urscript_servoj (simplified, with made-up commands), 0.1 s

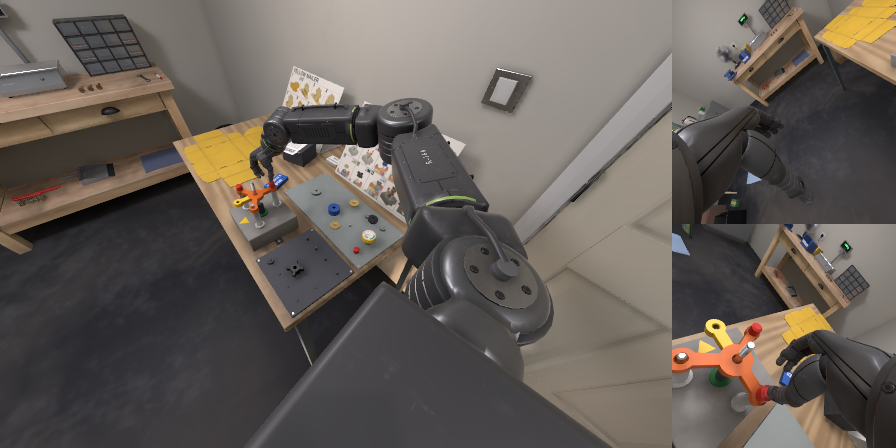R joints 95 53 -106 74 88 -43 15, 653 -338 167, 0 0 -100, 99 17 0, 28, tips 12 19 105, 20 59 105, 5 60 105, -8 34 55, -18 33 50. L joints 136 54 -119 118 84 -68 64, 502 202 341, 0 0 -100, -100 0 0, 81, tips 13 10 103, 18 -89 104, 3 -90 105, -11 -90 102, -24 -88 86. Torso joints 733. Base. Head -48 49. Camera 107 -58 593, 44 -49 -75, -74 -67 0
right: servoj([1.6622, 0.9257, -1.8528, 1.2931, 1.5299, -0.7497, 0.2563])
right: rq_move(167)
right: set_thumb([0.012, 0.019, 0.105])
right: set_index([0.020, 0.059, 0.105])
right: set_middle([0.005, 0.060, 0.105])
right: set_ring([-0.008, 0.034, 0.055])
right: set_little([-0.018, 0.033, 0.050])
left: servoj([2.3763, 0.9429, -2.0789, 2.0620, 1.4713, -1.1938, 1.1158])
left: rq_move(0)
left: set_thumb([0.013, 0.010, 0.103])
left: set_index([0.018, -0.089, 0.104])
left: set_middle([0.003, -0.090, 0.105])
left: set_ring([-0.011, -0.090, 0.102])
left: set_little([-0.024, -0.088, 0.086])
set_torso([0.733])
set_base([0.000, 0.000, 0.0000])
set_head([-0.8383, 0.8466])

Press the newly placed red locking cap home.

right: servoj([1.6442, 0.9202, -1.8538, 1.2834, 1.5242, -0.7310, 0.2562])
right: set_index([0.020, 0.060, 0.105])
right: set_middle([0.005, 0.059, 0.105])
left: servoj([2.3756, 0.9419, -2.0788, 2.0607, 1.4717, -1.1934, 1.1155])
set_base([0.000, 0.000, -0.0004])
set_head([-0.8370, 0.8464])
